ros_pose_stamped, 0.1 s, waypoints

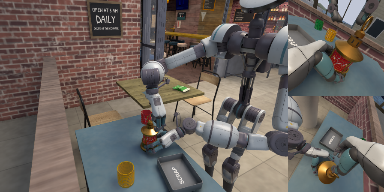R 671 -62 196, -7 -29 -96, 24 92 -30, 44, tips 19 27 153, 34 91 155, 10 91 154. L 667 -106 26, 50 -67 -55, -81 -59 -1, 87, tips 25 -5 153, 35 -110 154, 11 -114 154. Camera 1137 555 694, -49 -77 -41, -85 53 2
right_pose: {position: {x: 0.6714, y: -0.0625, z: 0.1961}, orientation: {x: -0.124, y: -0.981, z: 0.149, w: 0.016}}
right_gripper: {position: 0.0437}
right_thumb: {thumb_x: 0.0194, thumb_y: 0.0271, thumb_z: 0.1527}
right_index: {index_x: 0.0339, index_y: 0.0912, index_z: 0.1548}
right_middle: {middle_x: 0.0095, middle_y: 0.0912, middle_z: 0.1543}
left_pose: {position: {x: 0.6668, y: -0.1057, z: 0.0265}, orientation: {x: 0.784, y: -0.401, z: 0.425, w: 0.211}}
left_gripper: {position: 0.0872}
left_thumb: {thumb_x: 0.0249, thumb_y: -0.0045, thumb_z: 0.1533}
left_index: {index_x: 0.0352, index_y: -0.1099, index_z: 0.1543}
left_middle: {middle_x: 0.0113, middle_y: -0.1144, middle_z: 0.1540}

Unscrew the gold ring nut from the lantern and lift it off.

right_pose: {position: {x: 0.6651, y: -0.0822, z: 0.1961}, orientation: {x: -0.126, y: -0.981, z: 0.148, w: 0.019}}
right_gripper: {position: 0.0444}
right_thumb: {thumb_x: 0.0225, thumb_y: 0.0261, thumb_z: 0.1532}
right_index: {index_x: 0.0339, index_y: 0.0904, index_z: 0.1548}
right_middle: {middle_x: 0.0095, middle_y: 0.0906, middle_z: 0.1542}
left_pose: {position: {x: 0.6673, y: -0.1063, z: 0.0177}, orientation: {x: 0.787, y: -0.396, z: 0.422, w: 0.216}}
left_gripper: {position: 0.0728}
left_thumb: {thumb_x: 0.0234, thumb_y: -0.0409, thumb_z: 0.1504}
left_index: {index_x: 0.0328, index_y: -0.0903, index_z: 0.1535}
left_middle: {middle_x: 0.0086, middle_y: -0.0964, middle_z: 0.1529}
